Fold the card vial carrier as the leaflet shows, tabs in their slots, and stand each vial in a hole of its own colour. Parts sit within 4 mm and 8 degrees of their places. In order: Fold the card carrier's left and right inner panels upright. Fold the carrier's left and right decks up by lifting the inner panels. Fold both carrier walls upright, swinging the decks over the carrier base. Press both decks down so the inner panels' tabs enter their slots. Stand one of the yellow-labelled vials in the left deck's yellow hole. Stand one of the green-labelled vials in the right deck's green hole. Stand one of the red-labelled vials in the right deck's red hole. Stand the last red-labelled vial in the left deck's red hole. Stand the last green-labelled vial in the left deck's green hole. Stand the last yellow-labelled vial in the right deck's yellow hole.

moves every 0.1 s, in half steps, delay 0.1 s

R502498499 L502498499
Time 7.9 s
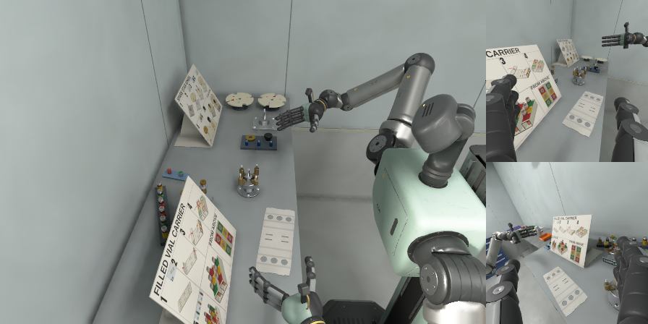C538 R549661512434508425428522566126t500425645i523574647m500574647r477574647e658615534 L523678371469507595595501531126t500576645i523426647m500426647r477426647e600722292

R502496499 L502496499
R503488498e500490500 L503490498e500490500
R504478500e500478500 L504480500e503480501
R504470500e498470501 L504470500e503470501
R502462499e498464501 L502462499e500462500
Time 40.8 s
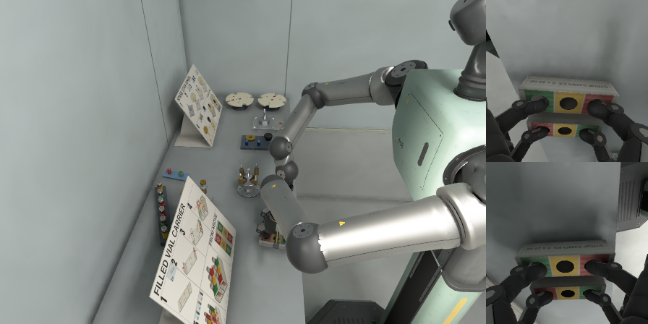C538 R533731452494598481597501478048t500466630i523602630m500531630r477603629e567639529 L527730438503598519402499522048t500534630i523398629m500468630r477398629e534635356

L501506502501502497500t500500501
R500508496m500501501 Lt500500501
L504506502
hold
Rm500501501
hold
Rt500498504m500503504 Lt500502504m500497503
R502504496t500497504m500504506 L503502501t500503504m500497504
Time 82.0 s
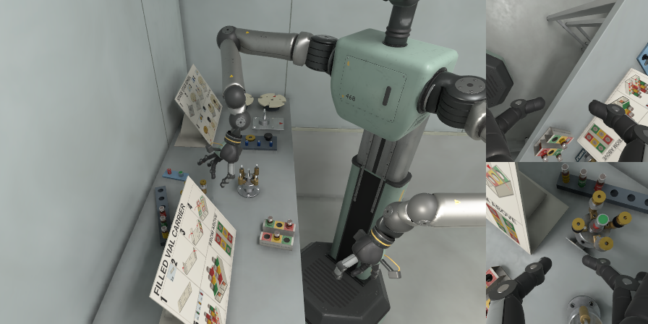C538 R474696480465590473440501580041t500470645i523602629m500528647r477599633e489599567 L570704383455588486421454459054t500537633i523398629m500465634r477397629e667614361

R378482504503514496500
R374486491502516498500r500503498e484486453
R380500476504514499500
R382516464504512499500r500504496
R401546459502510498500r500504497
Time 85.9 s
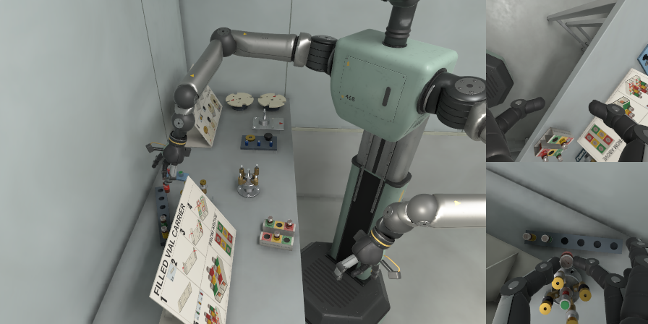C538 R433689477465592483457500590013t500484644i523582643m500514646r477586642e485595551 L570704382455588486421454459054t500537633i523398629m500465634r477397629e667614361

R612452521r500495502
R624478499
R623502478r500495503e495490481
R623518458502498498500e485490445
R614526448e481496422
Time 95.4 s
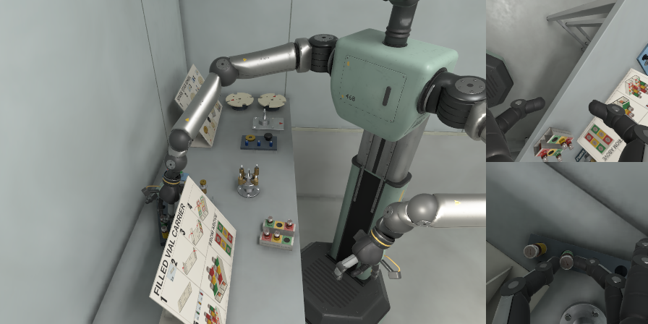C538 R428721458472594480442500582013t500484644i523593637m500514645r477592638e485612524 L570704382455588486421454459054t500537633i523398629m500465634r477397629e667614361

R505438507i500497502r500498501
R510418516
R518404538i500497502r500501499
R530398560
R547404573500498498500
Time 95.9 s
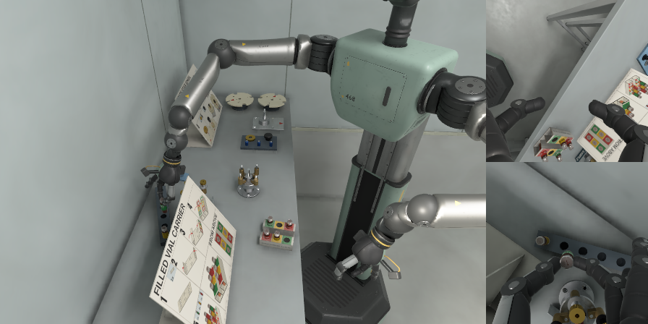C538 R431698465471594480442500582013t500484644i523588640m500514646r477585643e484597540 L570704382455588486421454459054t500537633i523398629m500465634r477397629e667614361

R562416575e516454596
R584430565e522462589
R606442546
R619464514
R626482485
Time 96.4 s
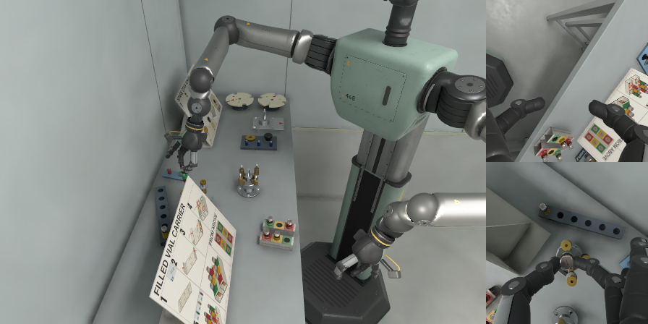C538 R455680479472594479442500581013t500484644i523588641m500514646r477584643e489588562 L570704383455588486421454459054t500537633i523398629m500465634r477397629e667614361

R624498462502498498500
R621508445e483484430
R616518438e482486404
R612522436e484492390
R611526433e490498379
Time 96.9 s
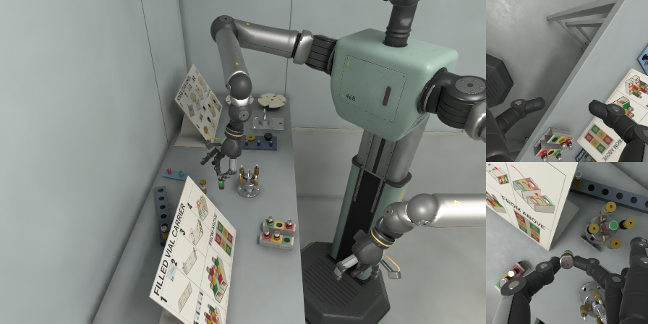C538 R488683465472594480441499581013t500484644i523587641m500514646r477584643e486585542 L570704382455588486421454459054t500537633i523398629m500465634r477397629e667614361

R609530433498498500500e500504368
R606534435
R606538435
R604544438
R605550443
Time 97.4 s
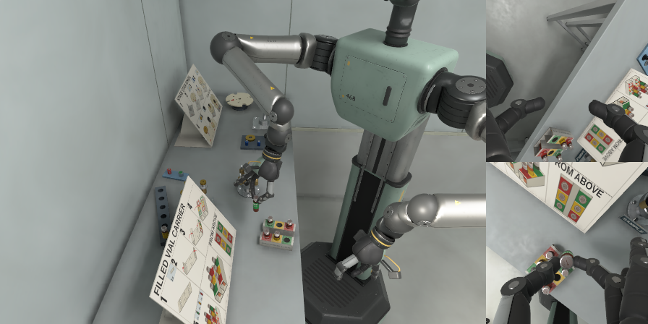C538 R514692448472594480440500580013t500484644i523587641m500514646r477584643e488588512 L570704382455588486421454459054t500537633i523398629m500465634r477397629e667614361

R599554452
R586556462e552544405
R563554476
R538548488
R519540497
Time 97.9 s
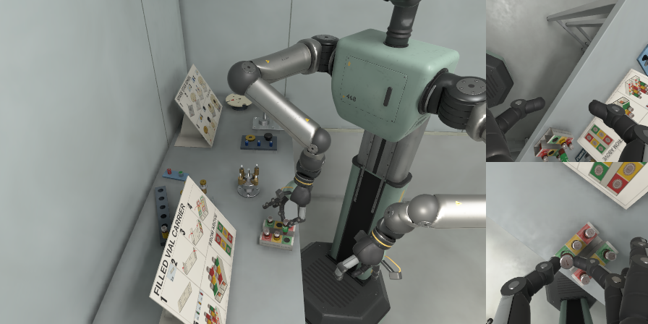C538 R537707437472594480440500580013t500484644i523587641m500514646r477584643e502600483 L571704382455588486421454459054t500537633i523398629m500465634r477397629e667614361

R506530503
R499514504
hold
hold
hold
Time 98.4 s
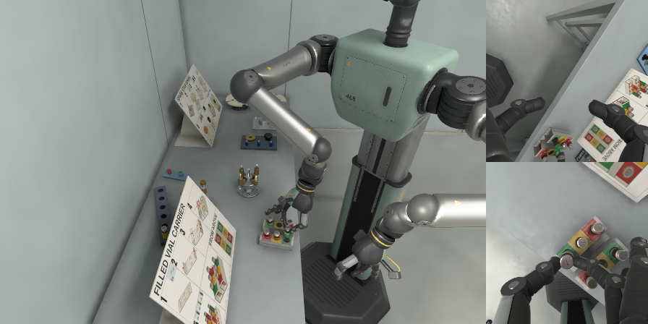C538 R538713437472594479440500580013t500484644i523587641m500514646r477584643e504605480 L570704382455588486421454459054t500537633i523398629m500465634r477397629e667614361

hold
R499500504
R499506506
R499510504
R500512502
R502512502
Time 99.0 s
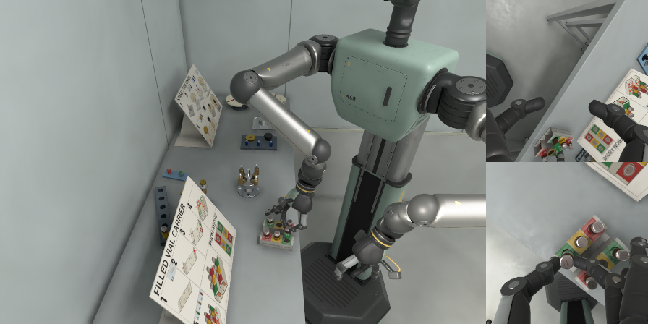C538 R538714437472594480440500580013t500484644i523587641m500514646r477584643e504606481 L570704382455588486421454459054t500537633i523398629m500465634r477397629e667614361

R502518502t500512495i500499500m500484494
R499524504
R499526504
R501522504i500496502m500483493
R501518504
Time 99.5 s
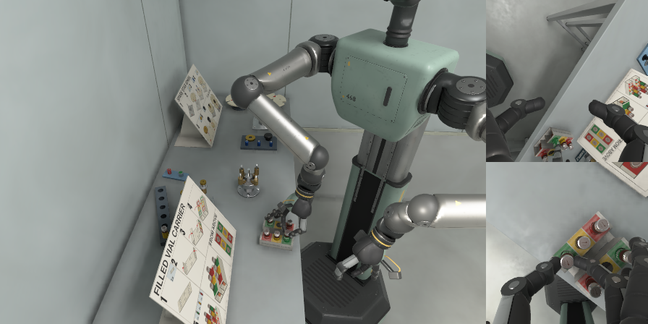C538 R538720437472594480440500580013t500485644i523586641m500515646r477584643e504610480 L570704382455588486421454459054t500537633i523398629m500465634r477397629e667614361

R502514502t500511496i500495503
hold
hold
hold
Rt500508497m500487495r500504498
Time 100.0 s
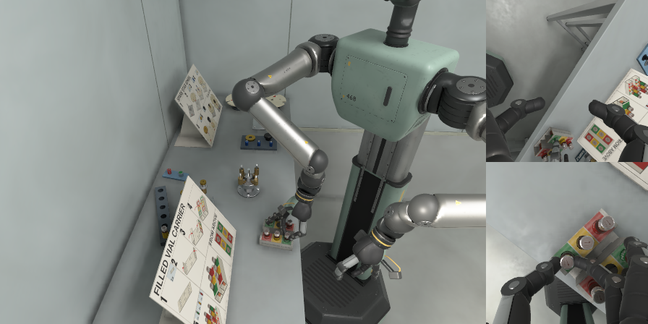C538 R539723437472594479440500580012t500485644i523581644m500515646r477584643e505612480 L571704382455588486421454459054t500537633i523398629m500465634r477397629e667614361

R499500504t500503499m500495499r500501499
Rt500499500m500501500r500499500
R499496504r500499501
R499484504t500499500m500501500r500497502
R499470504t500499500
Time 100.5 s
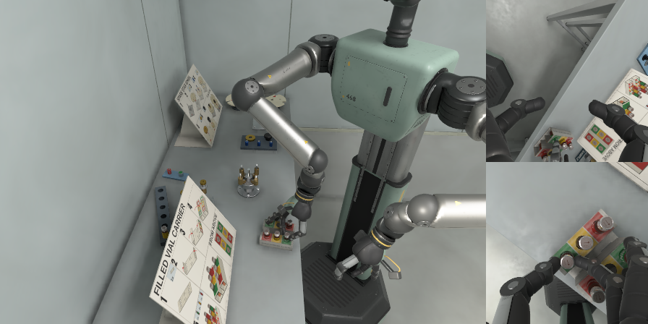C538 R538721437472594479440500580016t500483644i523581644m500517646r477584643e504611480 L570704382455588486421454459054t500537633i523398629m500465634r477397629e667614361

R490458509500498500500t500496500i500504498m500503500r500503499
R477452514500496500500t500492500i500510494m500507500r500510494
R448452530500494500500t500489500i500515490m500510500r500509494
R421454546500492500500t500490500i500515490m500509500r500511492
R407458557500492498500i500511492
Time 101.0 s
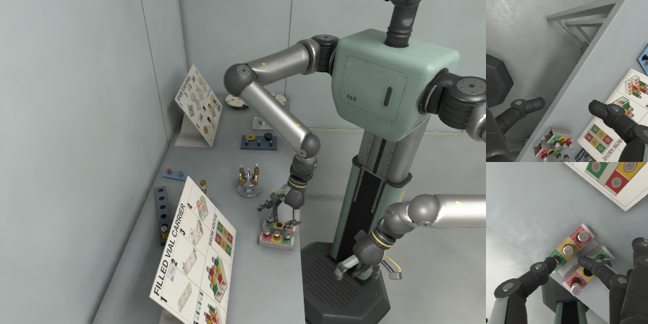C538 R530711441473594479437500578031t500475644i523591638m500524646r477591639e498603487 L571704382455588486421454459054t500537633i523398629m500465634r477397629e667614361

R402460565502494498500i500508494r500508494e448452625
R403464569502494500500i500505496r500507494e460462629
R405468569500492500500m500501500e470470639
R403472571500490500500r500503497
R403472569500490500500i500501499r500504497e494500645
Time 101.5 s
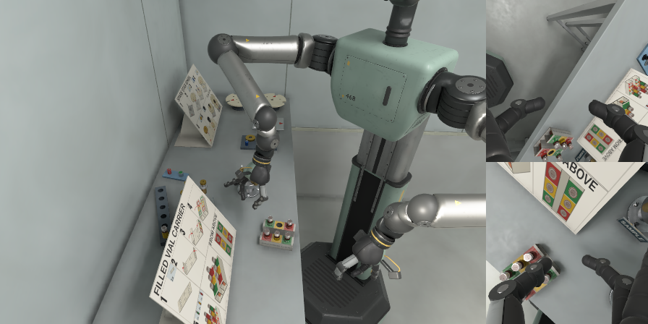C538 R500700460476594477431500572040t500470644i523602630m500528646r477600632e484591530 L570704382455588486421454459054t500537633i523398629m500465634r477397629e667614361

R399476570500492500500e505516639
R395480568500492500500r500503497
R395484559502490500500r500501499
R388488552502488500500
R385496535502488500500
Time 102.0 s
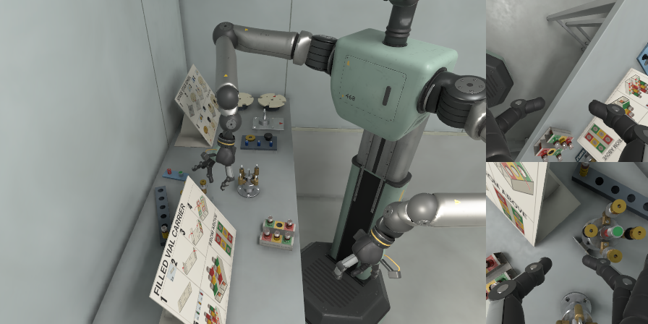C538 R474696476478595476425500567041t500470644i523603629m500529646r477603629e487593558 L570704383455588486421454459054t500537633i523398629m500465634r477397629e667614361

R384504517502488498500
R389514483500488500500e486498451
R394524456500488500500e478506415
R413532428502488500500
R434538412502490502500
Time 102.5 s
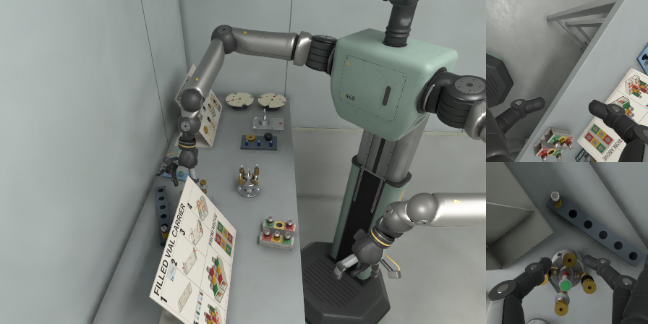C538 R441701470483595474417501556041t500470644i523603629m500529646r477603629e485596547 L570704383455588486421454459054t500537633i523398629m500465634r477397629e667614361

R451540405500494502500
R465540409500496502500e505536375
R478540423500496502500
R488536439500496502500
R495532469
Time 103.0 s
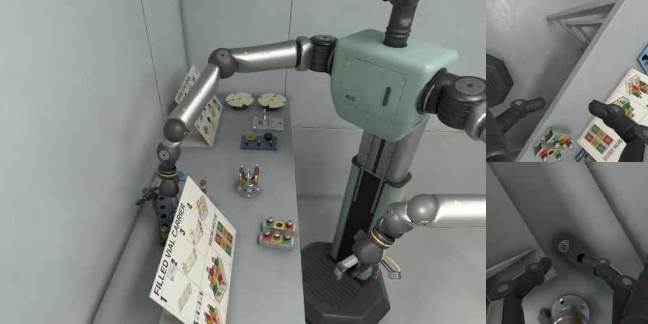C538 R431712447484595474414500552041t500470644i523603629m500529646r477603629e486606517 L570704382455588486421454459054t500537633i523398629m500465634r477397629e667614361

R500526490
R502516502
hold
hold
hold
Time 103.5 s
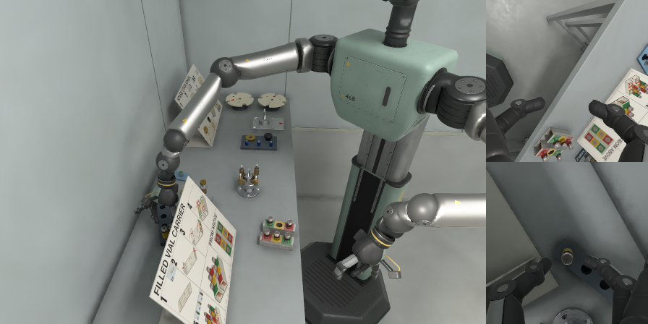C538 R431716445484595473414500552041t500470644i523603629m500529646r477603629e487609514 L570704383455588486421454459054t500537633i523398629m500465634r477397629e667614361

R502508500m500499500
R502516502t500504500m500495500
R504518503500498500500t500508500m500492500
R502512502t500511500m500489500
R502512502t500511500m500488500
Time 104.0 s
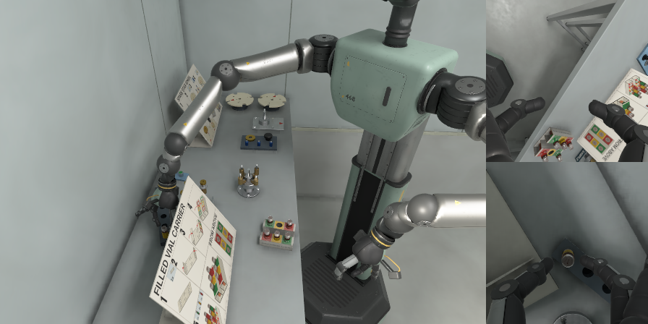C538 R431720445484595473414500551032t500474644i523603629m500523647r477603629e487611513 L570704382455588486421454459054t500537633i523398629m500465634r477397629e667614361

R502510502t500510501m500490500
R502506502t500503499i500499501m500495498r500499501
Rt500507498i500496503m500489496r500495504
Rt500510495i500494505m500482491r500494505
Rt500511495i500494505r500494505
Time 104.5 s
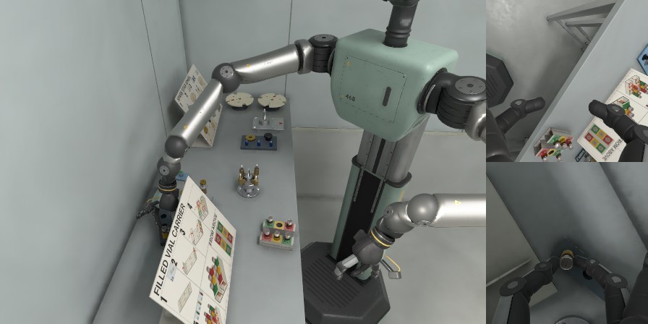C538 R431722445484595473414500551014t500483644i523600631m500514646r477600631e488613512 L570704382455588486421454459054t500537633i523398629m500465634r477397629e667614361

R502494502t500512496i500494505m500483493r500494505
R502480502i500494505r500494505
R503460505t500511496i500493505r500493505
R504440515500502500500i500493504r500493505
R505428529500504500500i500496503r500496503
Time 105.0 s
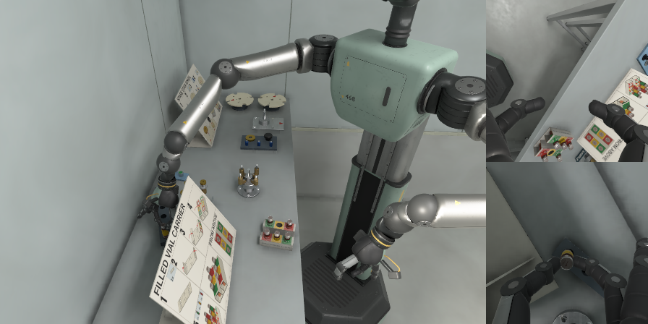C538 R431714446484595473414500552013t500484644i523590639m500514646r477590639e486607516 L570704382455588486421454459054t500537633i523398629m500465634r477397629e667614361

R509420554500506500500i500495503r500496502
R515412580500508500500i500495503r500499500
R522414595500510498500i500498501
R534422597500510498500i500498501r500497502
R551428594500514498500i500498501r500494503
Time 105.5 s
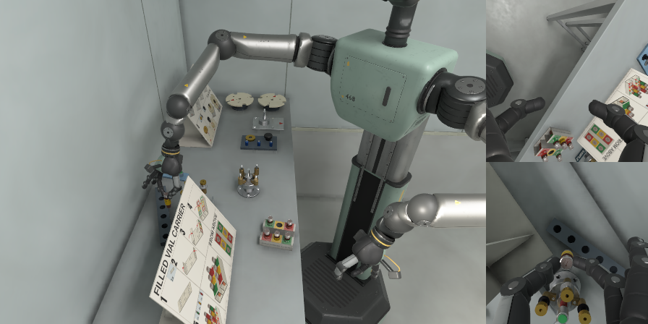C538 R434694464482595475418500558013t500484644i523585642m500514646r477587641e484593537 L570704383455588486421454459054t500537633i523398629m500465634r477397629e667614361

R570438581500518498500
R594454554500522498500i500498501r500497501
R615470526500524498500i500498501r500497501
R625490495502522500500r500497501e502508512
R622506472502520500500e489506470
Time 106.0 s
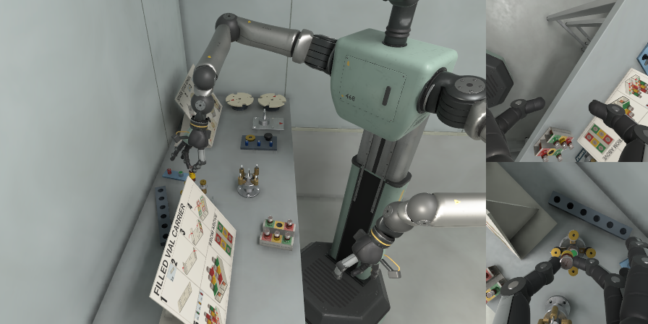C538 R458681479477595478431500572013t500484644i523583643m500514646r477580644e489587563 L570704383455588486421454459054t500537633i523398629m500465634r477397629e667614361

R621518458500520498500e482496436
R616524451500518498500e480492413
R616530449500516498500
R612532448500516500500
R614536450500516498500e498502358
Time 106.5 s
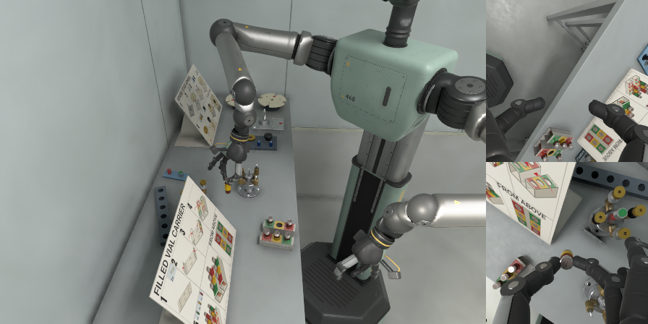C538 R490687467474595483444500583013t500484644i523582644m500514646r477579645e485587546 L570704382455588486421454459054t500537633i523398629m500465634r477397629e667614361

R612540452500514498500e508504355
R609542456500514500500e520520355
R610546460498514500500e534532356
R600548470498514500500e544532370
R590550481500512500500e550532385
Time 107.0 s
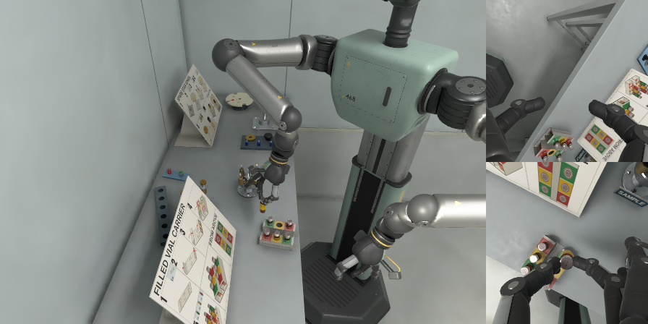C538 R520699455472595486456500590013t500484644i523582644m500514646r477579645e490591506 L570704382455588486421454459054t500537633i523398629m500465634r477397629e667614361

R567548489500510498500
R541546497498508498500
R518536503498504500500
R503528505
R499514504
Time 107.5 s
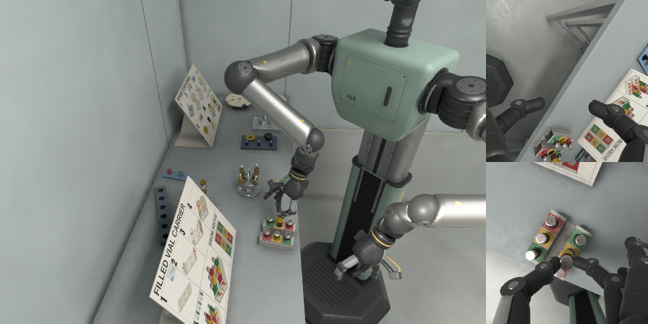C538 R534712452471595488462500593013t500484644i523582644m500514646r477579645e499601486 L570704382455588486421454459054t500537633i523398629m500465634r477397629e667614361

hold
hold
R502498502
hold
R501500506
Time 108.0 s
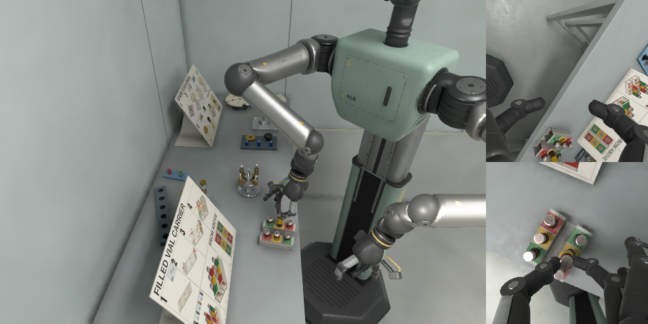C538 R533713452471595488462500592013t500484644i523582644m500514646r477579645e499602486 L570704382455588486421454459054t500537633i523398629m500465634r477397629e667614361

R502502511
R502504511
R501508504
R500512502
R500514502
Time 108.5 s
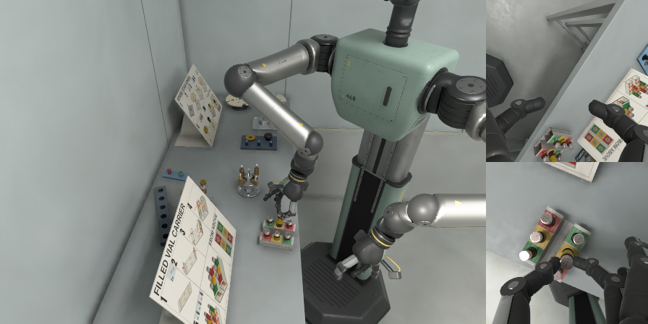C538 R534715454471595488462500593013t500484644i523582644m500514646r477579645e499604486 L570704382455588486421454459054t500537633i523398629m500465634r477397629e667614361

R500518502
R502524502
R502524502
R500522502
R500518502
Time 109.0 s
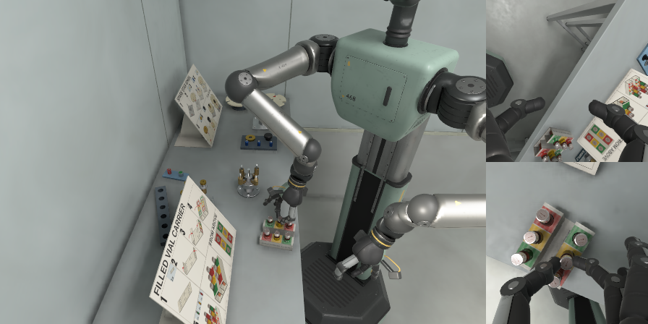C538 R533721453471595488462500592013t500484644i523582644m500514646r477579645e500609486 L570704382455588486421454459054t500537633i523398629m500465634r477397629e667614361

R501512504
R501506504
hold
hold
hold
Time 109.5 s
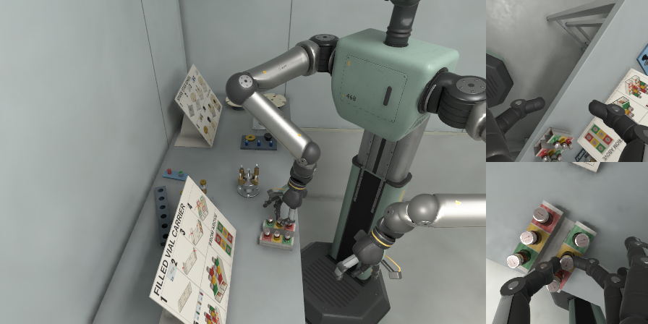C538 R534722453471595488462500592012t500484644i523582644m500514646r477579645e500610486 L570704382455588486421454459054t500537633i523398629m500465634r477397629e667614361

Rt500508497i500499500m500487496
Rt500503499m500495499
Rt500499500i500501500m500501500
Ri500501500
Rt500499500
R500500502t500499500m500500499
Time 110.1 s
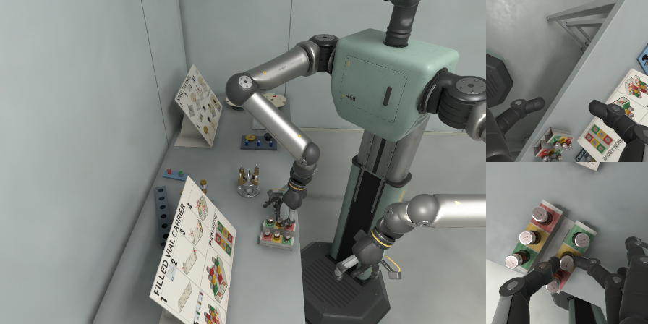C538 R534723453471595488462500592016t500482644i523582644m500516646r477579645e500610486 L570704382455588486421454459054t500537633i523398629m500465634r477397629e667614361

Rt500497500m500502500
Rt500492500i500507496m500508500r500508496
Rt500488500i500511493m500512500r500516491
Ri500511493m500511501r500516490
Rt500493501i500510493r500515490
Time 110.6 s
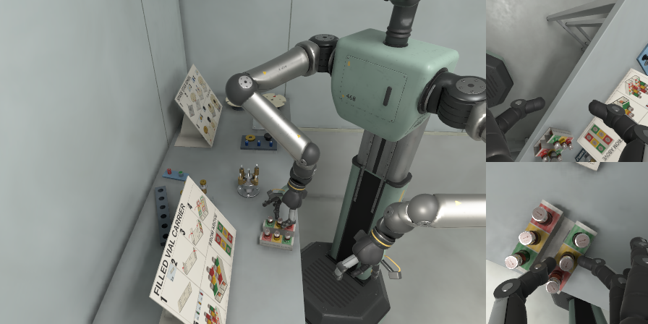C538 R533723453471595488462500592032t500474644i523589640m500524646r477589640e500610486 L570704382455588486421454459054t500537633i523398629m500465634r477397629e667614361

Ri500510492r500510493
Ri500508493m500501500r500507494
Ri500506495
R502496502i500504497r500501499
R502482502r500504496
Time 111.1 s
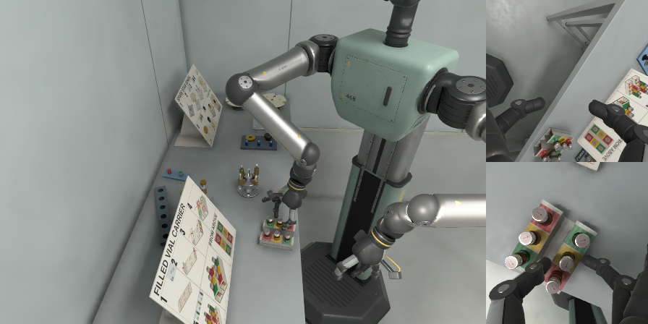C538 R533723453471595488462500593042t500469645i523602630m500528647r477599632e500610486 L570704382455588486421454459054t500537633i523398629m500465634r477397629e667614361

R499466504r500504496
R499450504
R497438506r500504496
R486424514r500504496e491422515
R472414524r500504496e489398529
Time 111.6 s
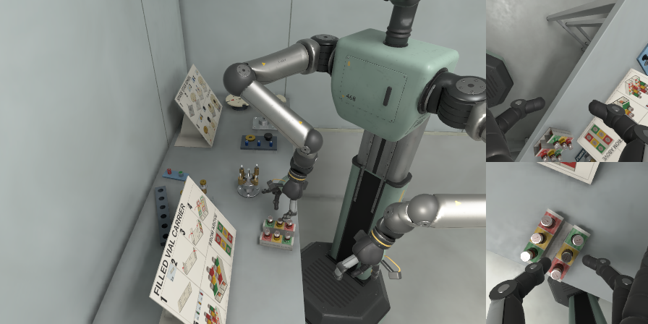C538 R532708454471595488462500592042t500469645i523602630m500529647r477599632e498598488 L570704382455588486421454459054t500537633i523398629m500465634r477397629e667614361

R456418535e478408559
R442430543
R433446550
R428456553r500504496
R435470550
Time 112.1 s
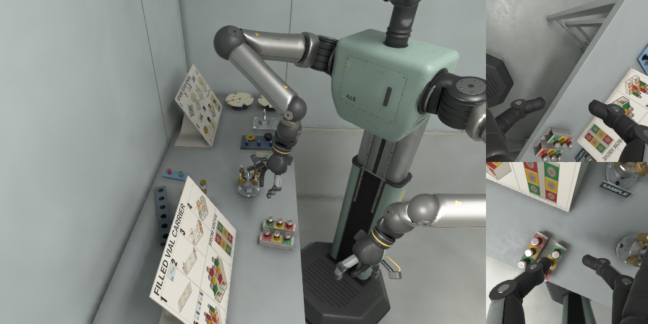C538 R515691466472595488462500592042t500469645i523602630m500529647r477598633e490580513 L570704382455588486421454459054t500537633i523398629m500465634r477397629e667614361

R446482542e481504590
R460490530
R472496522r500504496
hold
R497498504
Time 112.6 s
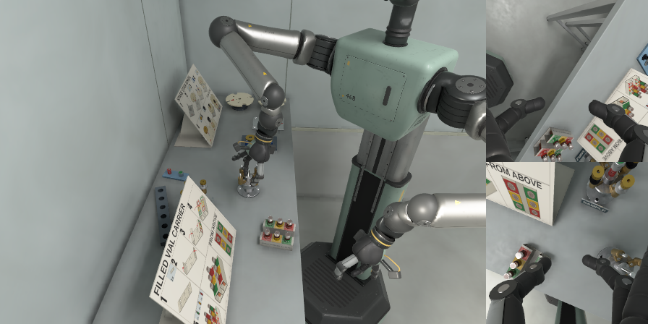C538 R505688473472595488462500592042t500469645i523602630m500529647r477598633e486581529 L570704382455588486421454459054t500537633i523398629m500465634r477397629e667614361

hold
Rr500504496
hold
hold
hold
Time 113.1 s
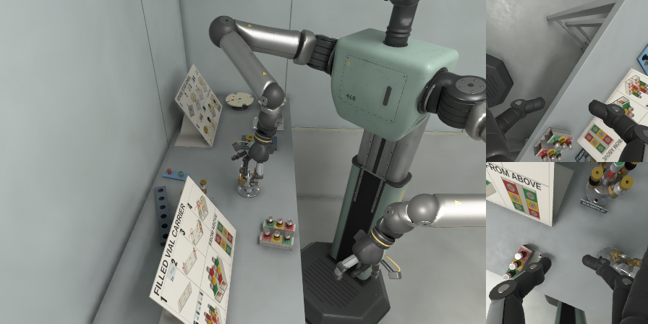C538 R505688472471595488462500593042t500469645i523602630m500529647r477598633e486581529 L570704382455588486421454459054t500537633i523398629m500465634r477397629e667614361

R502500502r500504496
hold
hold
hold
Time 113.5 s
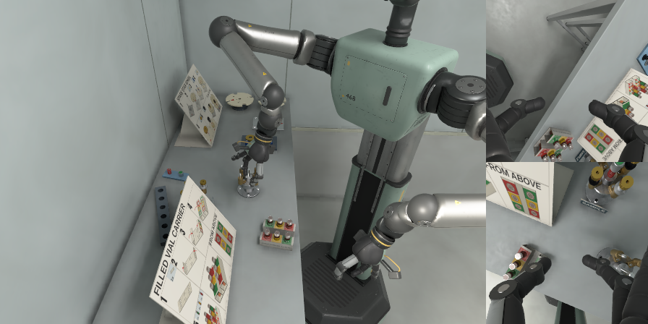C538 R505688472471595488462500593042t500469645i523602630m500529647r477598634e486581529 L570704382455588486421454459054t500537633i523398629m500465634r477397629e667614361

Rr500504496
hold
hold
hold
hold
Rr500504497
hold
hold
Rr500504496
hold
Rr500504497
hold
hold
Rr500501499
done
